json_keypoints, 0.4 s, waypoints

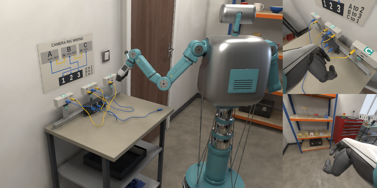R 430 -370 213, 55 15 -82, 26 -97 0, 10, tips 18 30 107, 17 65 108, 7 44 74. L 215 703 209, 53 -3 -85, 55 -75 37, 10, tips 18 -29 107, 17 -65 108, 6 -44 74. Base. Camera -1566 788 860, 91 -11 -39, -12 -99 2
{"right": {"points": [363.6, -387.7, 311.7, 425.7, -355.3, 213.2, 433.4, -383.9, 213.1], "thumb": [17.7, 29.6, 106.6], "index": [17.4, 64.6, 108.2], "middle": [6.6, 43.9, 73.6]}, "left": {"points": [151.3, 707.0, 310.6, 223.2, 692.1, 214.6, 206.9, 714.4, 203.5], "thumb": [17.9, -29.5, 106.7], "index": [17.4, -64.7, 108.3], "middle": [6.4, -43.7, 74.0]}, "base": [0.0, 0.0, 0.000]}

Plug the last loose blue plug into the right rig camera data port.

{"right": {"points": [363.9, -387.5, 311.7, 426.0, -355.1, 213.2, 433.7, -383.6, 213.1], "thumb": [17.4, 29.2, 106.4], "index": [17.3, 64.5, 108.2], "middle": [6.6, 44.1, 73.3]}, "left": {"points": [148.5, 703.5, 313.0, 219.8, 686.5, 216.8, 203.9, 709.2, 205.7], "thumb": [17.7, -29.2, 106.8], "index": [17.6, -64.5, 107.6], "middle": [6.4, -43.8, 74.4]}, "base": [-0.1, 0.2, 0.000]}
